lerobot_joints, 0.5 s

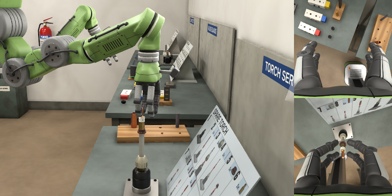R joints 39 23 82 9 118 150 -158, 482 -519 1058, 0 0 -100, -54 -84 0, 21, tips 18 -18 147, 18 18 147, -18 18 146, -18 -18 147. L joints 13 -23 95 64 59 -139 134, 535 273 1095, 46 0 -89, 0 -100 0, 126, tips 18 74 147, 18 -74 147, -18 -74 147, -18 74 147. Torso joints 714. Base. Camera 177 -1447 1363, 30 92 -26, 95 -31 1
{"right_j1.pos": 38.7, "right_j2.pos": 22.8, "right_j3.pos": 81.5, "right_j4.pos": 9.2, "right_j5.pos": 117.9, "right_j6.pos": 150.4, "right_j7.pos": -158.2, "right_grip.pos": 16, "right_thumb_x.pos": 18.4, "right_thumb_y.pos": -18.3, "right_thumb_z.pos": 146.5, "right_index_x.pos": 18.4, "right_index_y.pos": 18.3, "right_index_z.pos": 146.7, "right_middle_x.pos": -18.4, "right_middle_y.pos": 18.0, "right_middle_z.pos": 146.1, "right_ring_x.pos": -18.4, "right_ring_y.pos": -18.4, "right_ring_z.pos": 146.5, "left_j1.pos": 12.8, "left_j2.pos": -22.7, "left_j3.pos": 94.6, "left_j4.pos": 63.6, "left_j5.pos": 59.5, "left_j6.pos": -139.1, "left_j7.pos": 133.7, "left_grip.pos": 100, "left_thumb_x.pos": 18.4, "left_thumb_y.pos": 74.0, "left_thumb_z.pos": 146.6, "left_index_x.pos": 18.4, "left_index_y.pos": -74.0, "left_index_z.pos": 146.6, "left_middle_x.pos": -18.4, "left_middle_y.pos": -74.1, "left_middle_z.pos": 146.5, "left_ring_x.pos": -18.4, "left_ring_y.pos": 74.0, "left_ring_z.pos": 146.6, "t1.pos": 714.4, "forward.pos": 0.0, "left.pos": 0.0, "turn_left.pos": 0.0}

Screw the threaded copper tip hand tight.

{"right_j1.pos": 38.7, "right_j2.pos": 22.8, "right_j3.pos": 81.7, "right_j4.pos": 9.2, "right_j5.pos": 117.9, "right_j6.pos": 150.4, "right_j7.pos": -158.1, "right_grip.pos": 10, "right_thumb_x.pos": 18.4, "right_thumb_y.pos": -14.3, "right_thumb_z.pos": 146.5, "right_index_x.pos": 18.4, "right_index_y.pos": 14.3, "right_index_z.pos": 146.7, "right_middle_x.pos": -18.4, "right_middle_y.pos": -5.1, "right_middle_z.pos": 138.1, "right_ring_x.pos": -18.4, "right_ring_y.pos": 4.4, "right_ring_z.pos": 137.8, "left_j1.pos": 12.8, "left_j2.pos": -22.8, "left_j3.pos": 94.6, "left_j4.pos": 63.7, "left_j5.pos": 59.5, "left_j6.pos": -139.1, "left_j7.pos": 133.7, "left_grip.pos": 100, "left_thumb_x.pos": 18.4, "left_thumb_y.pos": 74.0, "left_thumb_z.pos": 146.6, "left_index_x.pos": 18.4, "left_index_y.pos": -74.1, "left_index_z.pos": 146.5, "left_middle_x.pos": -18.4, "left_middle_y.pos": -74.1, "left_middle_z.pos": 146.5, "left_ring_x.pos": -18.4, "left_ring_y.pos": 74.1, "left_ring_z.pos": 146.5, "t1.pos": 714.4, "forward.pos": 0.0, "left.pos": 0.0, "turn_left.pos": 0.0}
